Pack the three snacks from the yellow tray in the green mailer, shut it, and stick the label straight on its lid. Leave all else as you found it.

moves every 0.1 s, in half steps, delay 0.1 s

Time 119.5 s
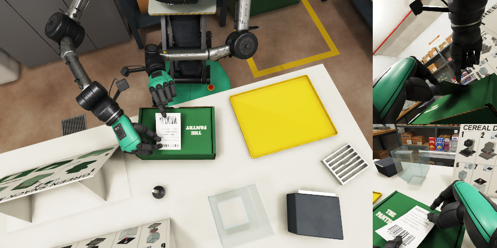C570 R474666297562578503521487403000t515536625i516557626m506543575r490540566l479539560e391649388 L474662318525543413488590541000t515457624i517446626m507455563r490457556l478458550e540679391

R508528499
R502520500
R500514500
R500512502t499500500
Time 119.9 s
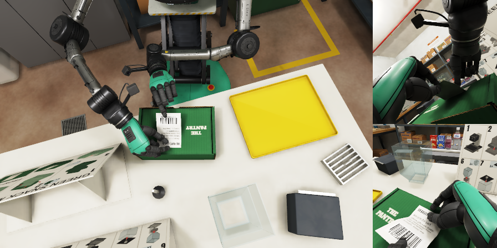C570 R475670296562578502520487403000t516536625i516557626m506543575r490540566l479539560e392651388 L474662318525543413488590541000t515457624i517446625m507455563r490457556l478458550e540679391

hold
R502510500
Rt497499500
Rt496499500
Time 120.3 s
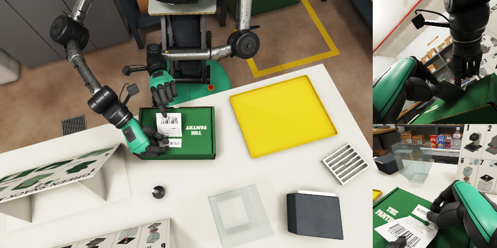C570 R475670297562578502520486403000t518537624i516557626m506543575r490540566l479539560e392651388 L474662318525543413488590541000t515457624i517447625m507455563r490457556l478458550e540679391

Rt495499500 Lt502493498i501509497
Lt500498499i500503499
Rt494499500 Lt500501500i500499500
Lt500501500i500498500
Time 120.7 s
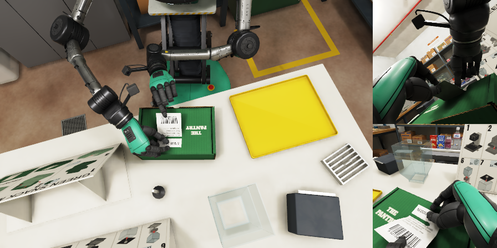C570 R475670297562578502520486403000t517537624i516557626m506543575r490540566l479539560e392651388 L474662318525543413488590541000t515458624i517446626m507455563r490457556l478458550e540679391

Rt494499500 L500500500t500501500i500498500
Lt500502500i500497500
Rt494498500 Lt500507500i499494500m500500502r500501501l500501501
Lt500514499i499489500r500500503l501503503
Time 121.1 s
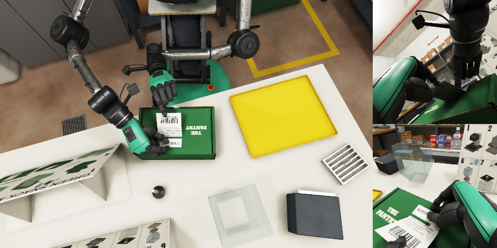C570 R476670297562578502520486403000t516537624i516557626m506543575r490540566l479539560e392651388 L474661318525543413488590541000t515461624i517443625m507455563r490457556l478458551e540679391

Rt493498500 Lt500516499i499491500m500501505r500502506l500501504
Lt501514499m500502508r500501503l500501503
Lm500501505r500503504l501501505
Rt493498500 Lm499499504r500502504l501501504
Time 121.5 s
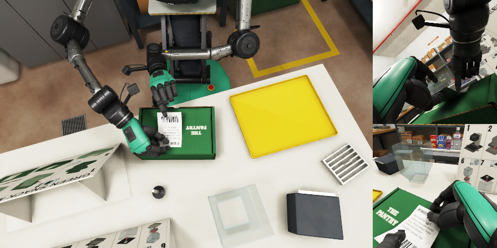C570 R476670297563578502520486403000t516537624i516557626m506543575r490540566l479539560e392651388 L474661318525543413488590541017t514477623i516434625m507456570r490459561l478460555e540679391

Lt502501500m499500502l501500504
Lt502499501m500501503l500500502
Lt503497501m500500502r500499501
Lt502496501m500500502r500499501
